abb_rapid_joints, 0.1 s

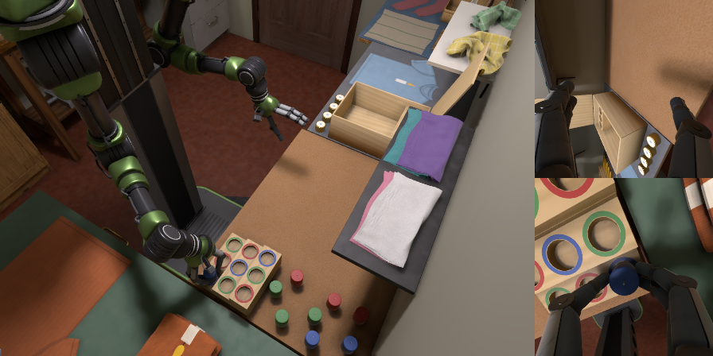R joints 26 -16 110 40 -88 80, 396 -311 873, 20 -7 -98, -34 -94 0, 34, tips 0 -27 145, 12 23 146, -12 25 146. L joints 5 -37 137 2 -82 -4, 376 213 1001, 84 0 -54, -54 0 -84, 126, tips 0 75 145, 12 -75 147, -12 -74 147. Torso joints 737. Base. Camera 757 -571 1909, -31 50 -81, 86 51 -1
T_ROB_R: MoveAbsJ [26.3,-16.2,110.3,40.2,-87.5,79.9], vmax, fine, tool0;
T_ROB_R: g_MoveTo 34.0;
T_ROB_R: Set_thumb [0.0,-26.8,145.3];
T_ROB_R: Set_index [11.5,23.5,146.4];
T_ROB_R: Set_middle [-11.5,25.2,146.4];
T_ROB_L: MoveAbsJ [4.5,-37.3,136.6,2.2,-82.4,-4.0], vmax, fine, tool0;
T_ROB_L: g_MoveTo 126.1;
T_ROB_L: Set_thumb [0.0,75.3,145.2];
T_ROB_L: Set_index [11.5,-74.6,146.6];
T_ROB_L: Set_middle [-11.5,-74.0,146.6];
Set_torso [736.7];
Set_base [0.0,0.0,0.0];

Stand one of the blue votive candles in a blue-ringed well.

T_ROB_R: g_MoveTo 45.5;
T_ROB_R: Set_thumb [0.0,-34.8,145.2];
T_ROB_R: Set_index [11.5,32.5,146.4];
T_ROB_R: Set_middle [-11.5,33.1,146.4];
T_ROB_L: Set_thumb [0.0,75.5,145.1];
T_ROB_L: Set_index [11.5,-74.5,146.6];
T_ROB_L: Set_middle [-11.5,-73.7,146.1];
